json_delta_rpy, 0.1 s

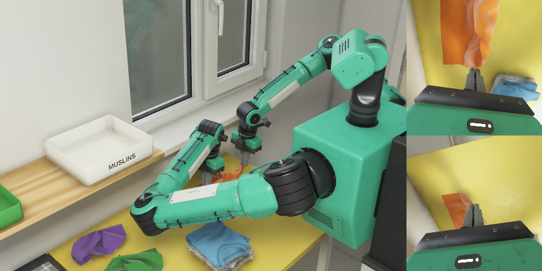R 557 -109 898, 6 1 -100, -100 -7 -6, 2. L 539 97 910, 7 1 -100, -100 -6 -7, 2. Base. Camera -523 1058 1907, 65 -58 -49, -67 -75 0

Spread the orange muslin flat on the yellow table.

{"right": {"position": {"x": -2.7, "y": -4.8, "z": 6.8}, "rotation": {"roll": 0.3, "pitch": -0.7, "yaw": 0.0}, "grip": 0.00}, "left": {"position": {"x": -3.0, "y": -1.8, "z": 9.2}, "rotation": {"roll": -0.4, "pitch": -0.5, "yaw": 0.0}, "grip": 0.00}}
